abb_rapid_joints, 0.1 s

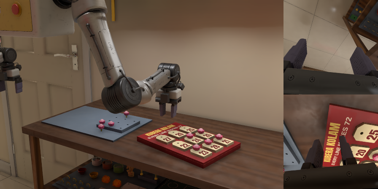R joints -10 26 6 107 27 -98 -3, 342 -401 80, 0 0 -100, 9 -100 0, 36. L joints -37 19 22 131 28 -98 10, 180 400 118, 0 0 -100, 22 -98 0, 94. Torso joints 491. Camera -797 -981 499, 82 51 -26, 53 -85 -1
T_ROB_R: MoveAbsJ [-9.5,25.6,6.0,107.4,26.5,-98.4,-3.2], vmax, fine, tool0;
T_ROB_R: g_MoveTo 36.4;
T_ROB_L: MoveAbsJ [-36.7,19.3,21.7,130.6,28.2,-98.2,9.6], vmax, fine, tool0;
T_ROB_L: g_MoveTo 94.0;
Set_torso [490.8];

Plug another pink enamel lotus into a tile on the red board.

T_ROB_R: MoveAbsJ [-7.4,21.7,0.7,109.5,22.1,-100.7,1.7], vmax, fine, tool0;
T_ROB_L: MoveAbsJ [-36.7,19.3,21.7,130.6,28.3,-98.2,9.6], vmax, fine, tool0;
